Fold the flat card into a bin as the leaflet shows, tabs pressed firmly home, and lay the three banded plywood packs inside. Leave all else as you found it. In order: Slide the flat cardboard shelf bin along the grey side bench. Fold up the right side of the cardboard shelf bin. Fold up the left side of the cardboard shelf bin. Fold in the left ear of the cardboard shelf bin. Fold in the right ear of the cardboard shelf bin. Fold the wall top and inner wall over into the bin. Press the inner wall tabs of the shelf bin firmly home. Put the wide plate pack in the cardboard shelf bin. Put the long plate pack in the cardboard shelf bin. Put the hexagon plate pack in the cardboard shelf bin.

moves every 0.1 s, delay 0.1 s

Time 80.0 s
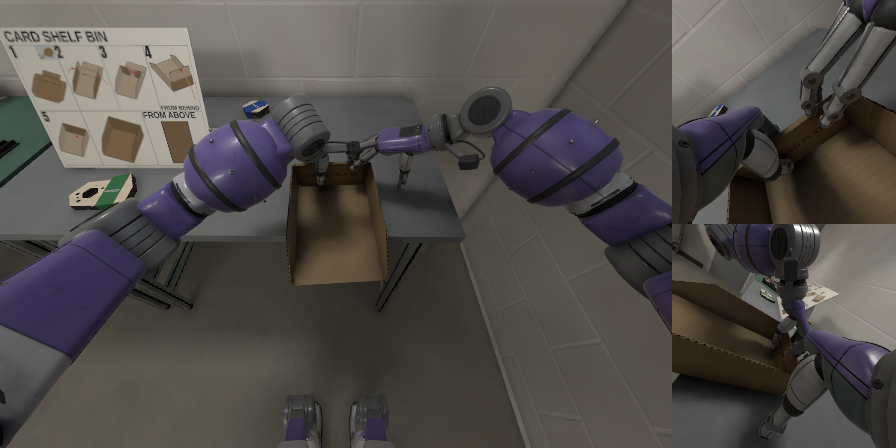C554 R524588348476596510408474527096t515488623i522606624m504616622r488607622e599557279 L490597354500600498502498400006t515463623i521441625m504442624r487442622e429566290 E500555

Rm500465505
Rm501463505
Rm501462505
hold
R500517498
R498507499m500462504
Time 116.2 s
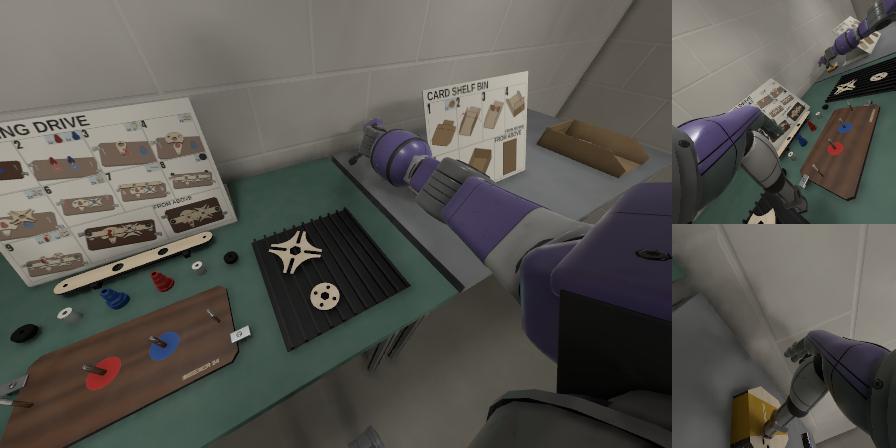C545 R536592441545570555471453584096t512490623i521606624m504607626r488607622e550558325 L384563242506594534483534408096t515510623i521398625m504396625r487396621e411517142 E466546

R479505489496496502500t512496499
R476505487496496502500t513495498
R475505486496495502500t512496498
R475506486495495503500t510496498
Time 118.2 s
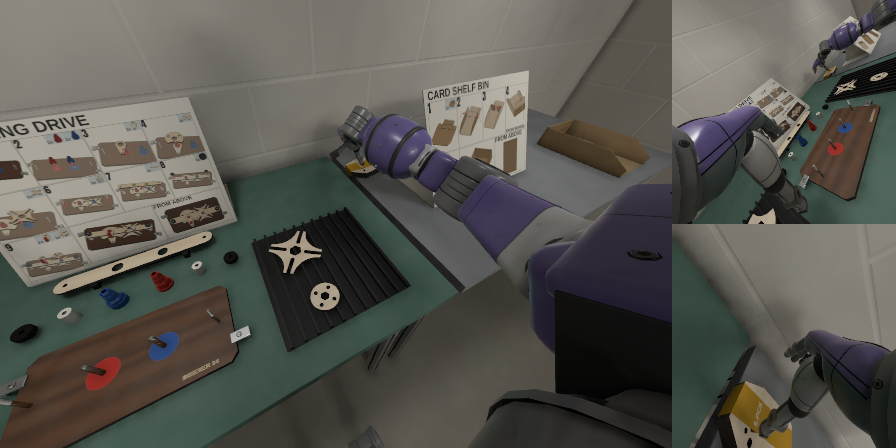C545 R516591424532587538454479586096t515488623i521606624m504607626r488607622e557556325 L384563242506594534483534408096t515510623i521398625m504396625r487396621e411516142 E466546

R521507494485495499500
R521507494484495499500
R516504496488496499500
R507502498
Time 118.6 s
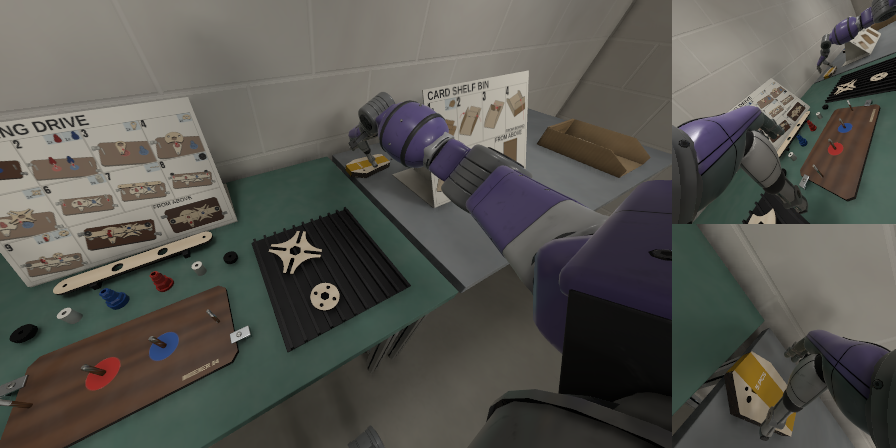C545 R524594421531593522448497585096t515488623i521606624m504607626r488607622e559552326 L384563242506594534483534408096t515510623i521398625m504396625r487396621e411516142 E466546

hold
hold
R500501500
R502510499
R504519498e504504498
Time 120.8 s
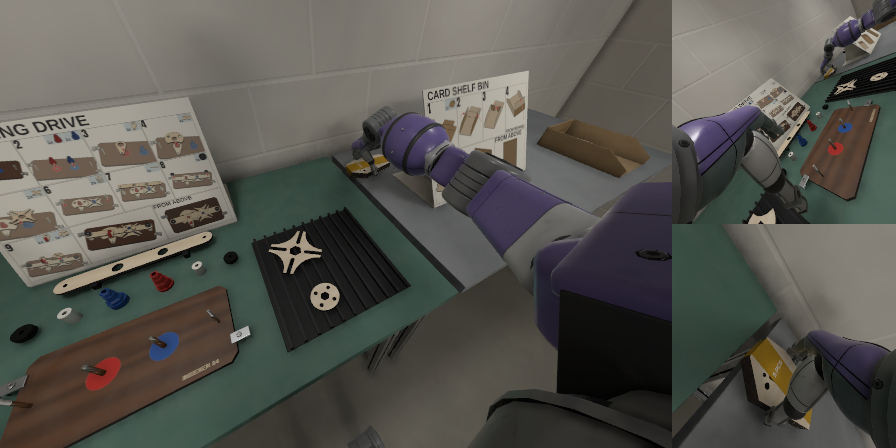C546 R526602420531593521448498585085t515501624i521606624m504597625r488593621e560554325 L384563242506594534483534408096t515510623i521398625m504396625r487396621e411517142 E466546

Rt501524500i499487504m500493500
Rt501534497i499481504m500488499
Rm500487500r500499500
R500499500t501533496i500483503m500485499r500495500
R497492498500499500500
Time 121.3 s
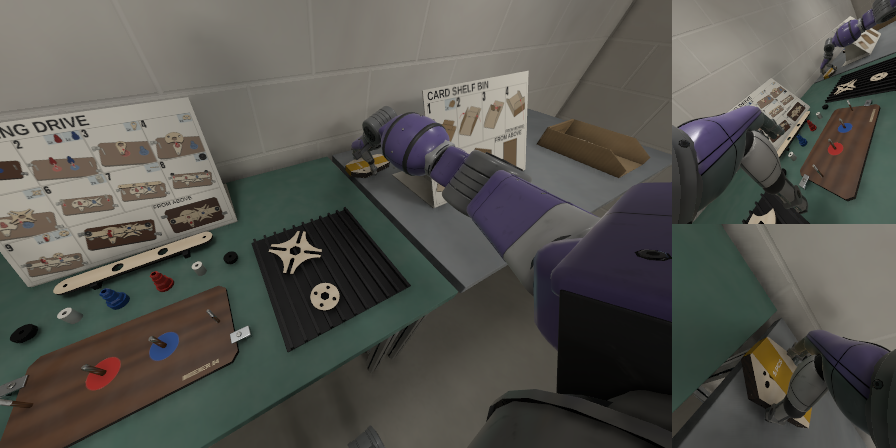C545 R526602420531593521448498585080t515504625i520602625m504597625r488595622e560554325 L384563242506594534483534408096t515510623i521398625m504396625r487396621e411517142 E466546

R492484495500498500500i501484503
R481477489500496500500r500502500
R473475481500494500500
R474476474500491500500
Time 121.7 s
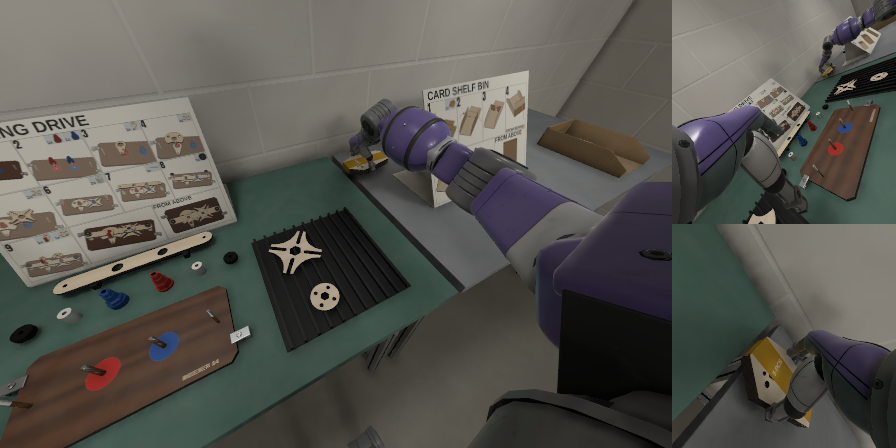C546 R520595417530593522444498583080t515504625i521601625m504597625r487593621e562553325 L384563242506594534483534408096t515510623i521398625m504396625r487396621e411517142 E466546

R482479470500488500500i500485503r500498500
R491482467499484500500r500496500
R499485465499482500500
R503486464499481500500t501533496r500501500
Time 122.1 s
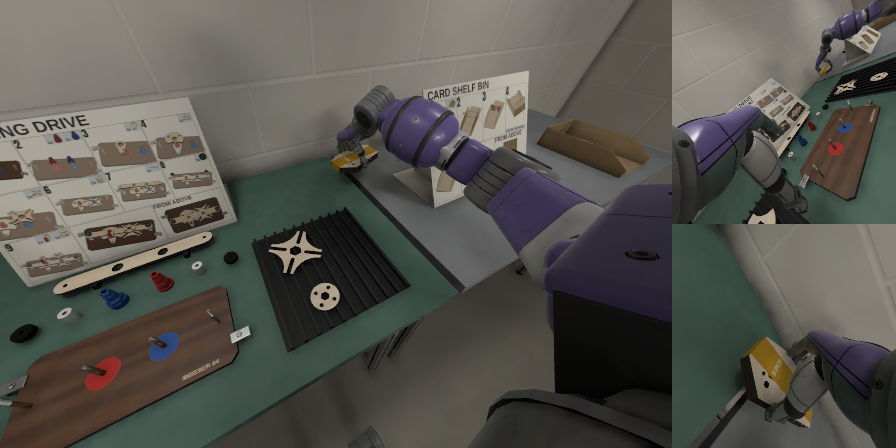C546 R514587404525593528429498570080t515504625i521601625m504597625r487593621e573551322 L384563242506594534483534408096t515510623i521398625m504396625r487396621e411517142 E466546

R504487463499480500500
R506488464499480500500
R509488464500480500500
R514489465499481501500i500485503r500498500
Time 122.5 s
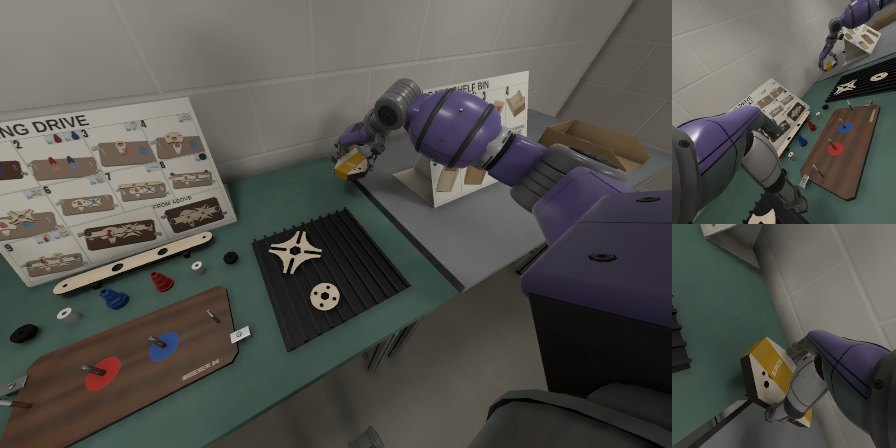C546 R515581389517592534412499547080t515504625i521602625m504597625r487594621e588546315 L384563242506594534483534408096t515510623i521398625m504396625r487396621e411517142 E466546

R518488464499481501500
R522489463499480500500
R526489463499480500500r500501500
R529490465499481500500
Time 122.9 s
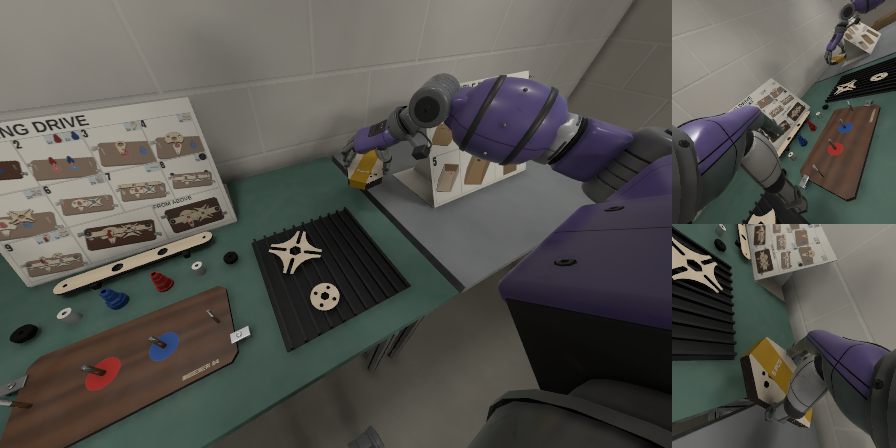C546 R523577373506592538402499520080t515504625i521602625m504597625r487593621e602532305 L384563242506594534483534408096t515510623i521398625m504396625r487396621e411517142 E466546

R533491465500480500500e525457465
R533492466499480501500r501499501
R533490466499481501500
R533491466499481500500i500486503r500497501
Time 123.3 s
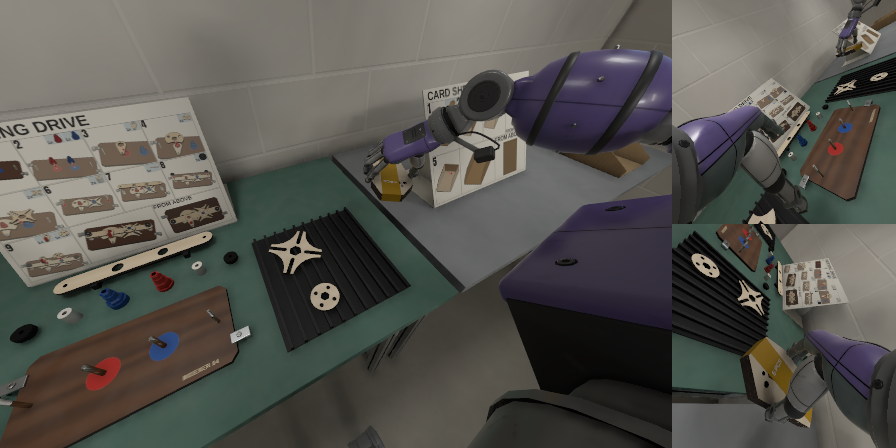C545 R536573358495593538400498491080t515504625i521602625m504597625r487594622e612516290 L384563242506594534483534408096t515510623i521398625m504396625r487396621e411517142 E466546

R534491466500480500500r500496500
R534491465500480500500
R530492468499482500500
R519495481499489500500r500502500
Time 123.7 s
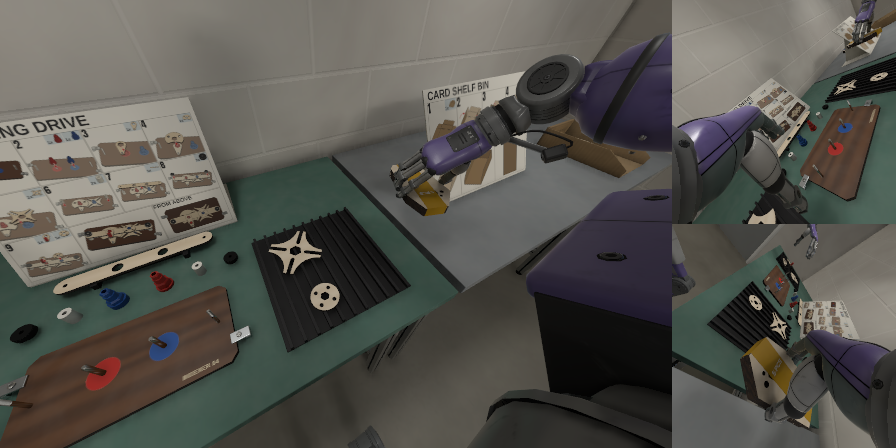C545 R549569344485592535407499463080t515504625i521602625m504597625r487592622e616511277 L384563242506594534483534408096t515510623i521398625m504396625r487396621e411517142 E466546

R508498493
R502500500499499500500
Rm499485500r500498500
Rr500496500
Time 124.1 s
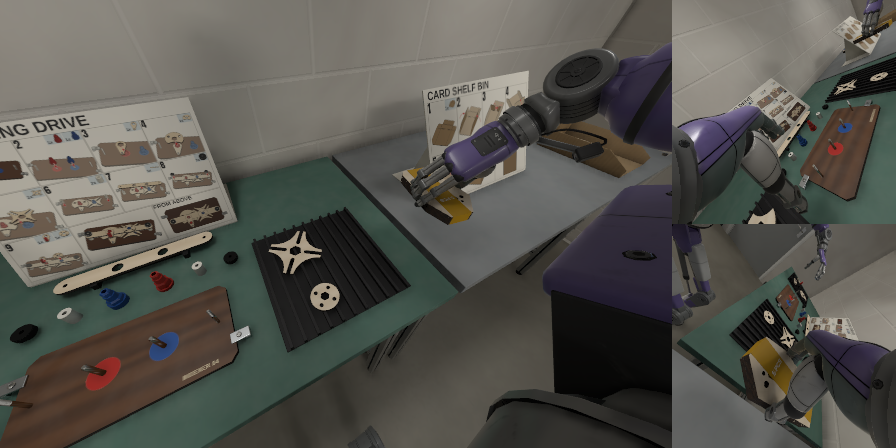C546 R553569340482593533410498457080t515504625i521602625m504597625r487595622e617511275 L384563242506594534483534408096t515510623i521398625m504396625r487396621e411517142 E466546

R500499500
Rr501500500 B500499500
Rr500503500 B500498500
B500496500
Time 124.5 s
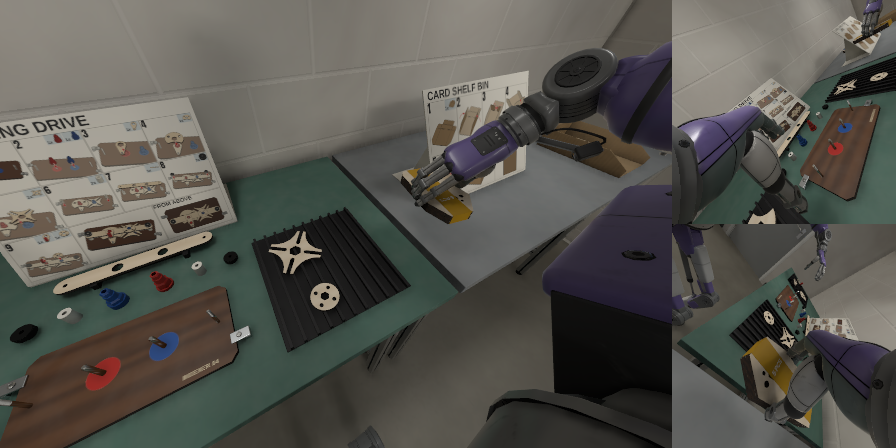C545 R553568340482593533410498457080t515504625i521602625m504597626r487593622e617511276 L384563242506594534483534408096t515510623i521398625m504396625r487396621e412517142 E466546

Ri501486503r500501500 B499494500
Rr500495500 B499492500
B499490500
Rr500497500 B499488500
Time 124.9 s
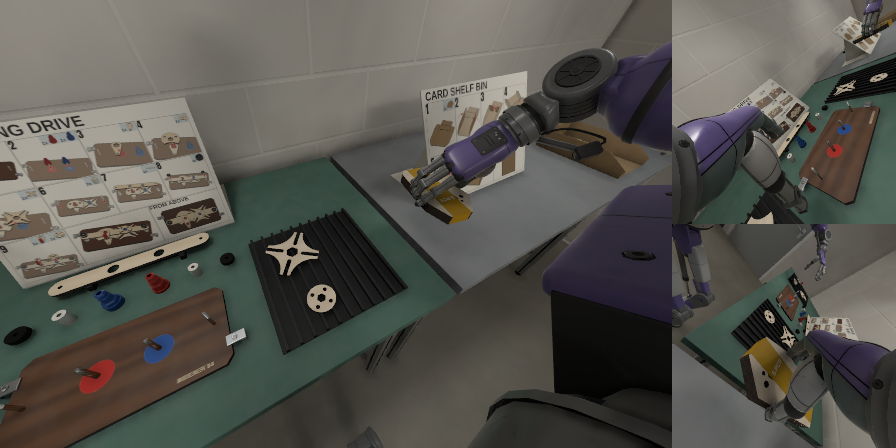C545 R553568340482593533410498457080t515504625i521602625m504597626r487593621e617511276 L384563242506594534483534408096t515510623i521398625m504396625r487396621e412517142 E466546

Rr500504500 B498486500
B498485500
B498484500
Rr501495500 B498481500
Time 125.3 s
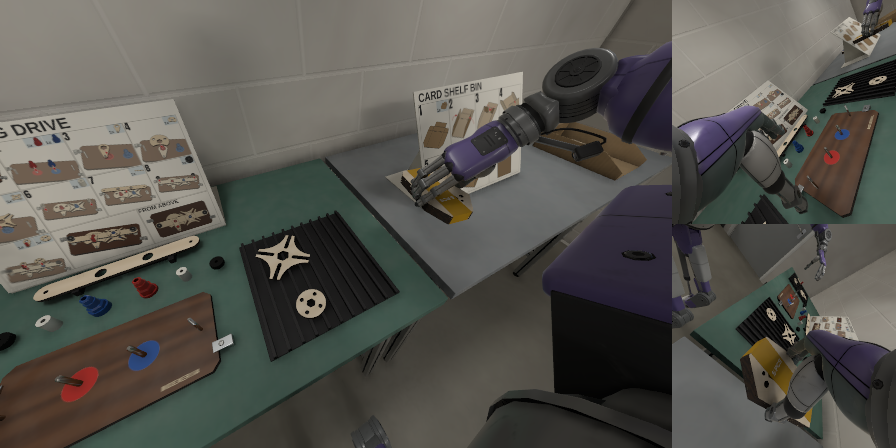C545 R553568340482593533410498457080t515504625i521602625m504597626r487596621e617511276 L384563242506594534483534408096t515510623i521398625m504396625r487396621e412517142 E466546

B498480500
B498479500
Rr500503500 B497477499
B497475499
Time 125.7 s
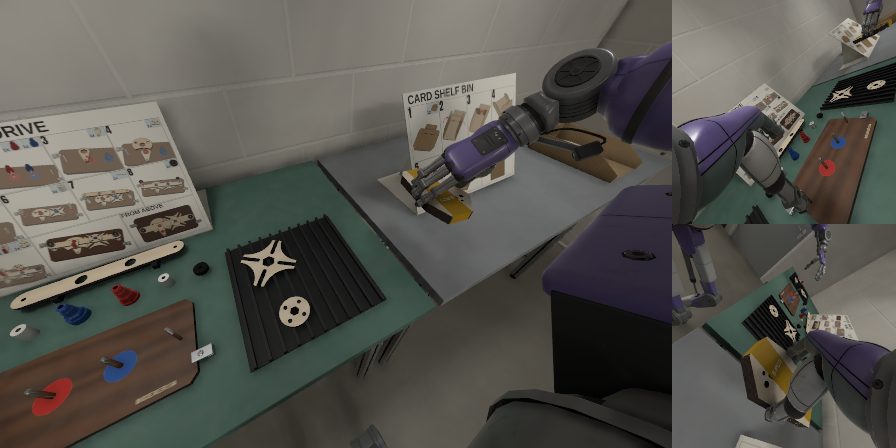C546 R553568340482593533410498457080t515504625i521602625m504597626r488592621e618511276 L384563242506594534483534408096t515510623i521398625m504396625r487396621e413517143 E466546

B497474500
Rr500498500 B497473500
Ri500487503r500495501 B497471500
B497469500
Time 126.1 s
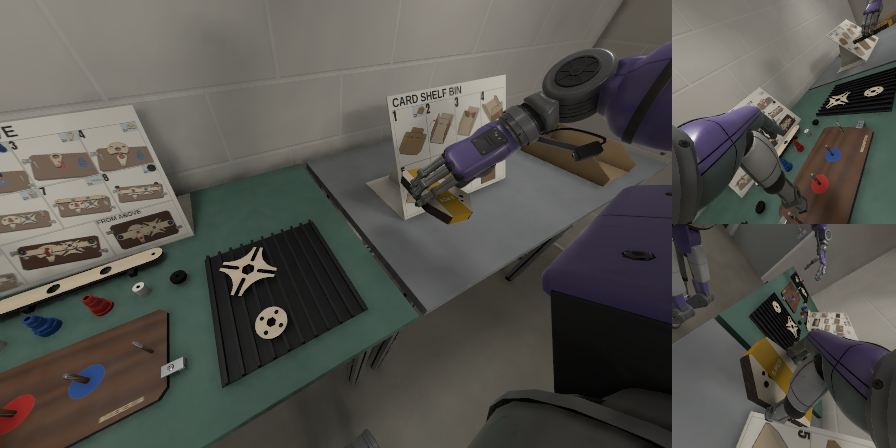C545 R553568340482593533410498457080t515504625i521602625m504597626r487593622e617511276 L384563242506594534483534408096t515510623i521398625m504396625r487396621e412517142 E466546

Rr500501500 B496469500
B496467500
B496466500
Rt500532496r500499500 B496465500
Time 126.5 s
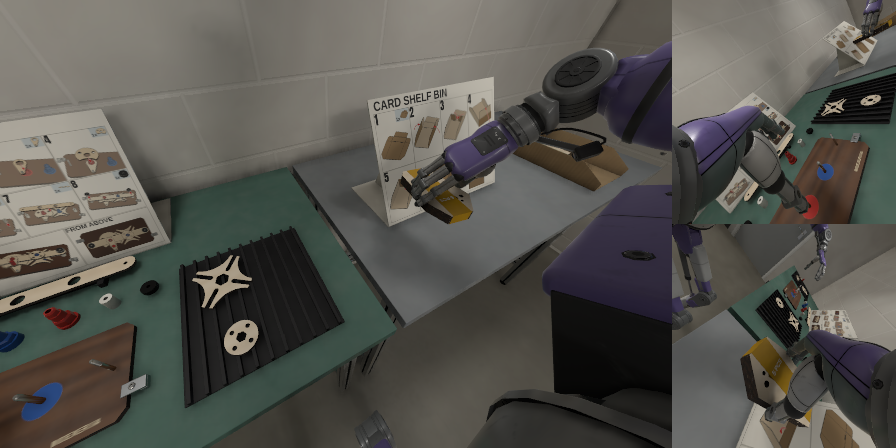C545 R553568340482593533410498457080t515505625i521603625m504598626r487594622e618511277 L384563242506594534483534408096t515510623i521398625m504396625r487396621e413517143 E466546

Rr500497500 B496464499
B496463499
Rr500499500 B496463500
Rr500503500 B496462500
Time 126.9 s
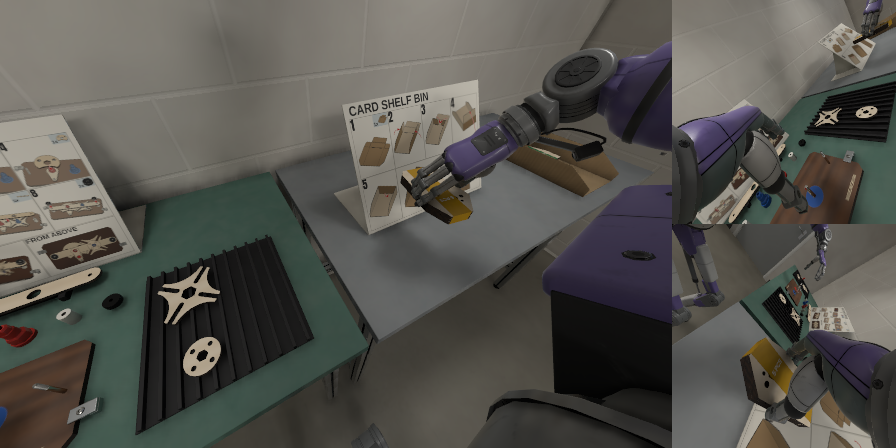C546 R553568340482593533410498457080t515505625i521603625m504598626r487593621e618511277 L384563242506594534483534408096t515510623i521398625m504396625r487396621e413517143 E466546

B496461500
B495461500
Rt501532496r501495500 B495460500
B496460499
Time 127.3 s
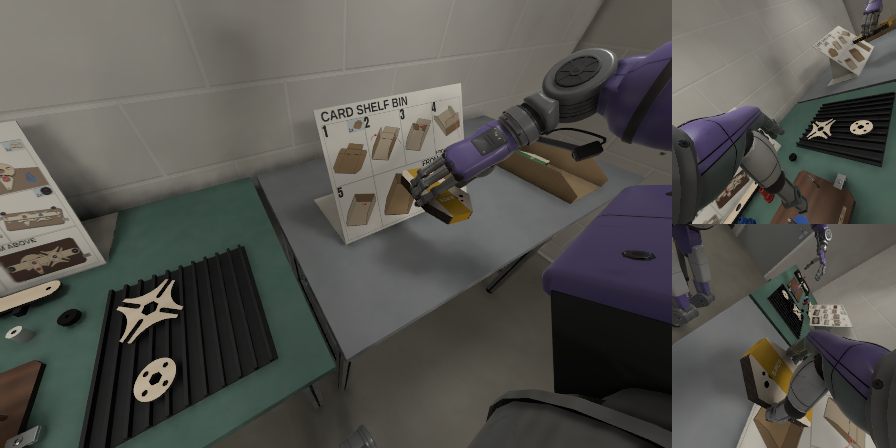C546 R553568340482593533410498457080t514505625i521603625m504598626r487596621e618511276 L384563242506594534483534408096t515510623i521398625m504396625r487396621e413517143 E466546

B496458499
Rt502532496m500484499r500503500 B495458500
B495459500
B495458500
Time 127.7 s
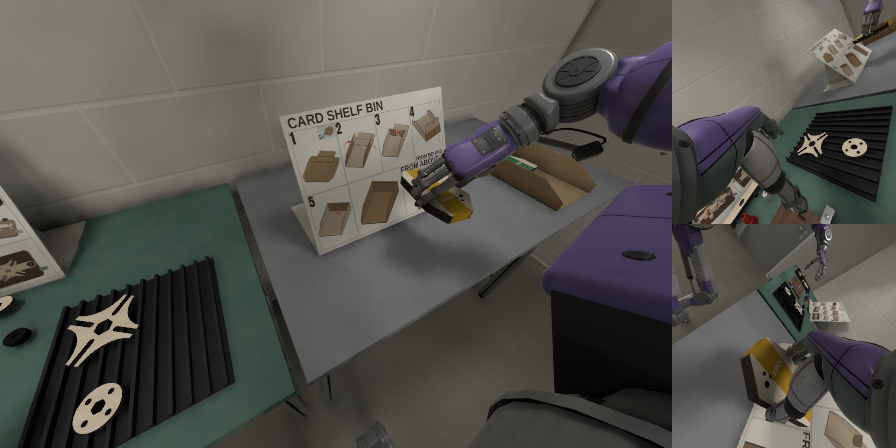C546 R552569340482593533410498457080t514505625i521603625m504598626r488593621e618511276 L384563242506594534483534408096t515510623i521398625m504396625r487396621e413517143 E466546

Rr500499500 B495457500
Ri500487503r500495501 B495458500
B496459499
Rr500499500 B496459499
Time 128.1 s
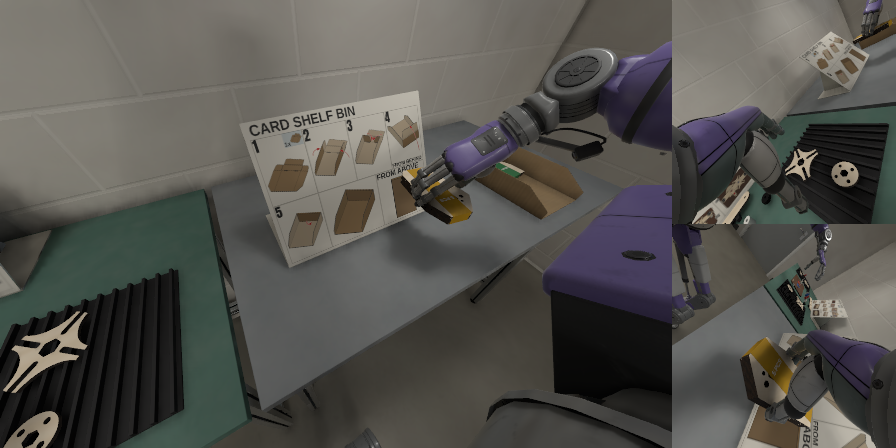C546 R552569340482593533410498457080t515505625i521603625m504597626r487593622e618511276 L384563242506594534483534408096t515510623i521398625m504396625r487396621e413517143 E466546

B495459500
Rr500502500 B495460500
B495459500
B496460500
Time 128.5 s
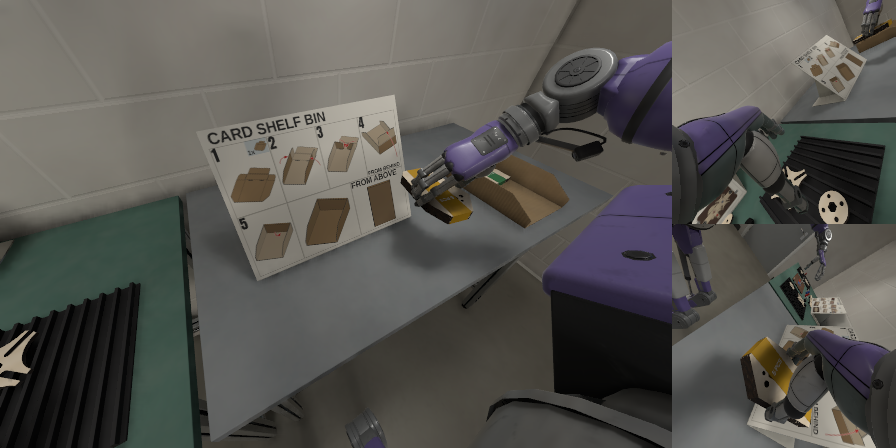C545 R553568340482593533410498457080t515505625i521603625m504597626r487594622e619511277 L384563242506594534483534408096t515510623i521398625m504396625r487396621e413517143 E466546

Rm500484500r500496500 B496460500
B496461499
B496463499
Rr500504500 B496463500
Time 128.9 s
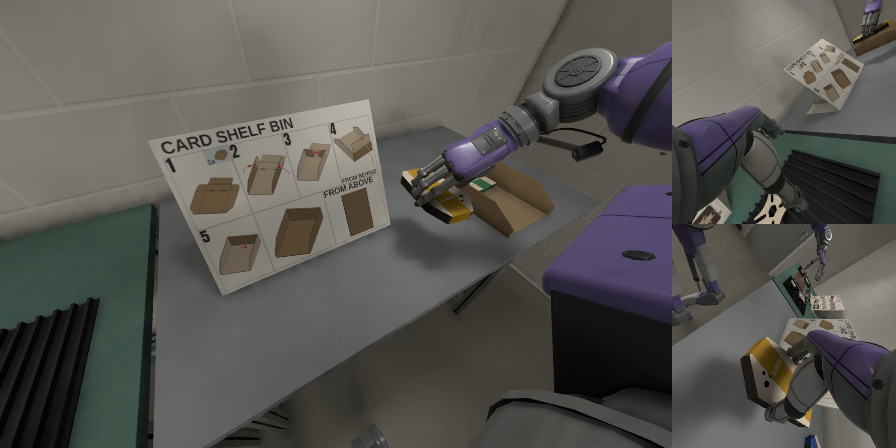C546 R553568340482593533410498457080t515505625i521603625m504598626r487592622e618511276 L384563242506594534483534408096t515510623i521398625m504396625r487396621e413517143 E466546

B496464500
B496465500
Rr501496500 B496466500
B496466500
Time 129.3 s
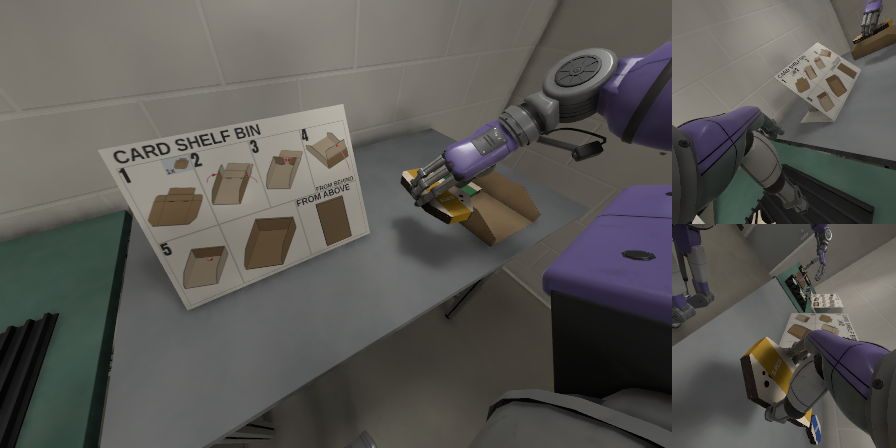C546 R553568340482593533410498457080t515505625i521603625m504598626r487596622e618511276 L384563242506594534483534408096t515510623i521398625m504396625r487396621e413517143 E466546

B496468500
Rt500532496r500502500 B496469500
Rr500504500 B497470500
B497472499
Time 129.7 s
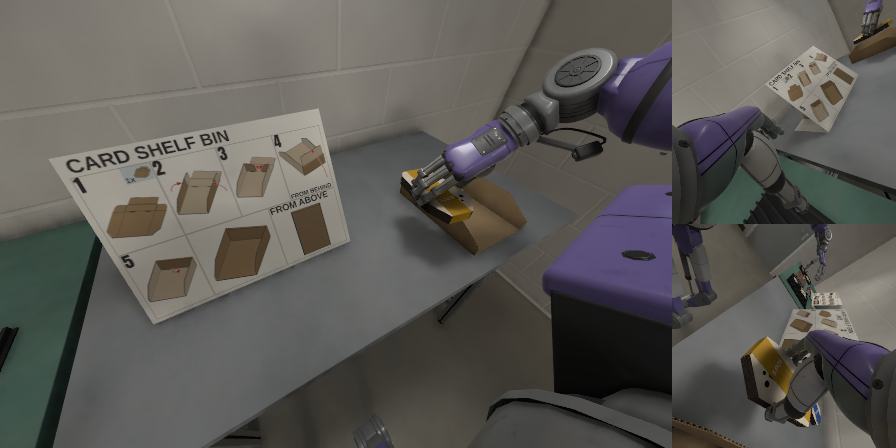C546 R553568340482593533410498457080t515505625i521603625m504598626r488593622e618511276 L384563242506594534483534408096t515510623i521398625m504396625r487396621e413517143 E466546

Rt501532496r500498500 B497474499
B497475500
B497476500
Rr500499500 B497477500
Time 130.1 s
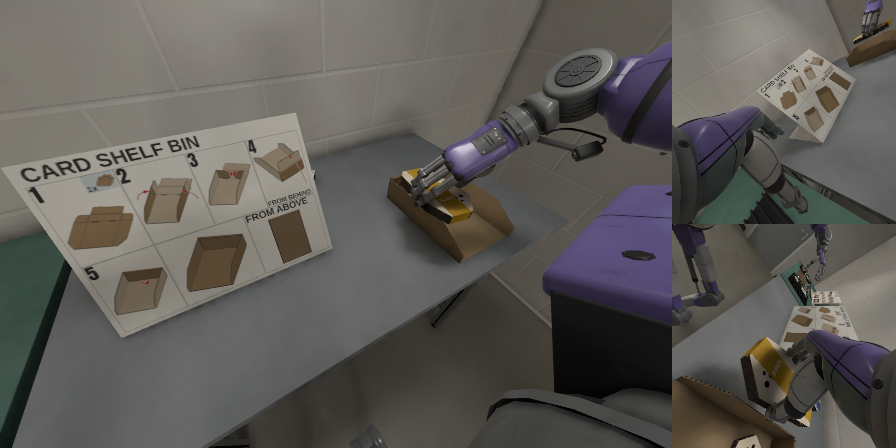C545 R553568340482593533410498457080t515505625i521603625m504598626r488593622e618511276 L384563242506594534483534408096t515510623i521398625m504396625r487396621e413517143 E466546

Rr500502500 B498479500
B498481500
B498483500
Rr500497500 B498484500
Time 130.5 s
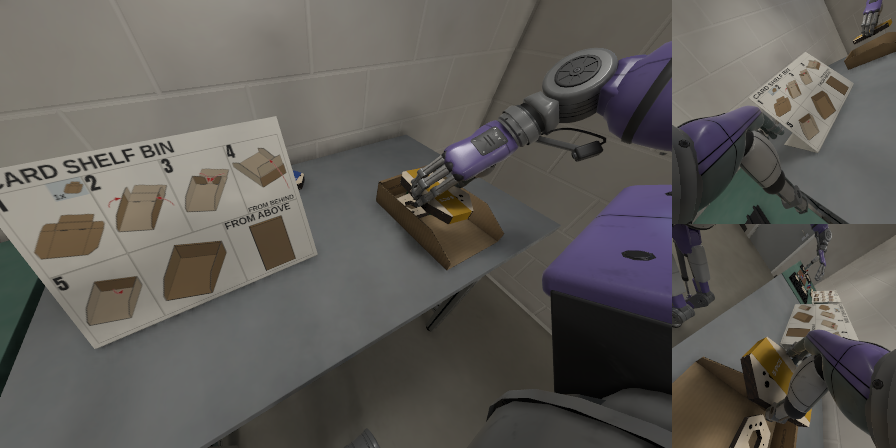C546 R553568340482593533410498457080t515505625i521603625m504598626r487594622e617511276 L384563242506594534483534408096t515510623i521398625m504396625r487396621e412517142 E466546

B499486500
B499488500
Ri500488503r500503500 B499489500
B499491500
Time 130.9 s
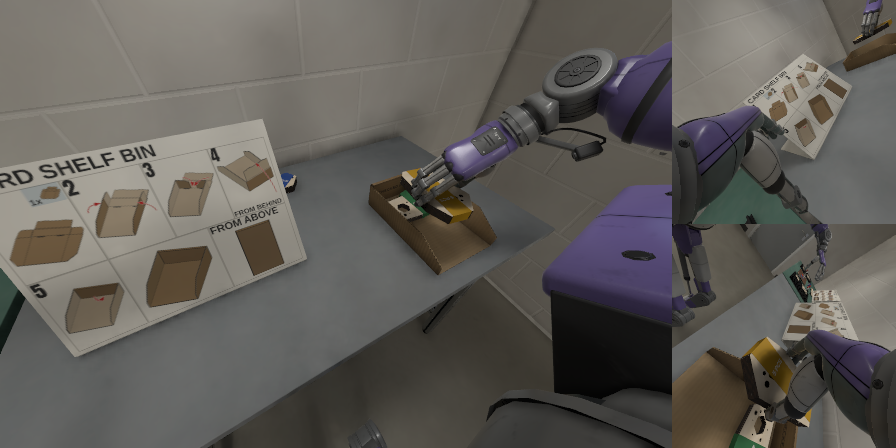C546 R553568340482593533410498457080t515505625i521603625m504598626r487592622e617511276 L384563242506594534483534408096t515510623i521398625m504396625r487396621e412517142 E466546

B499493500
Rr500496500 B499495500
B499496500
hold
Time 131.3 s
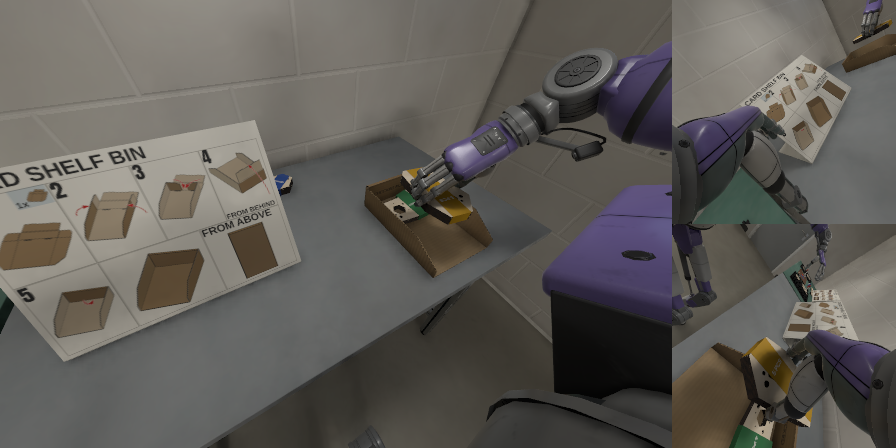C546 R552568340482593533410498457081t515505625i521604625m504598626r487594622e617511276 L384563242506594534483534408096t515510623i521398625m504396625r487396621e412517142 E466546

Rt502532496r500503500
hold
hold
Rr500497500
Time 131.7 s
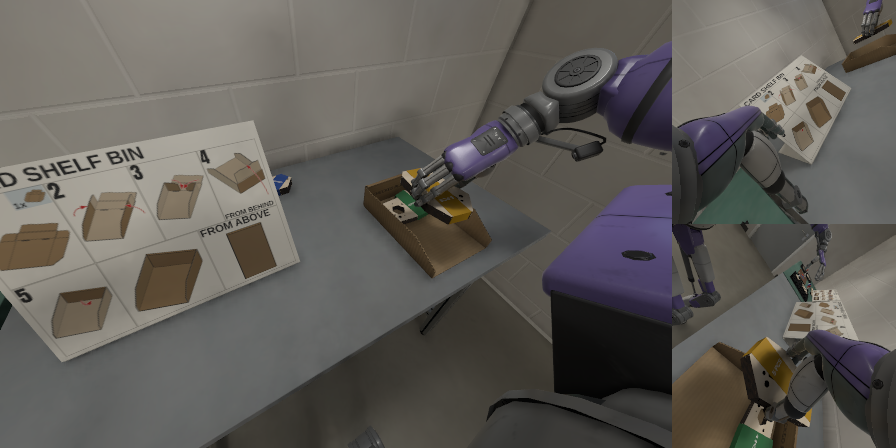C545 R553568340482593533410498457081t515505625i521604625m504598626r487595622e617511276 L384563242506594534483534408096t515510623i521398625m504396625r487396621e412517142 E466546

hold
hold
R500507511500498500500t501532496r500502500
R499514523500495500500
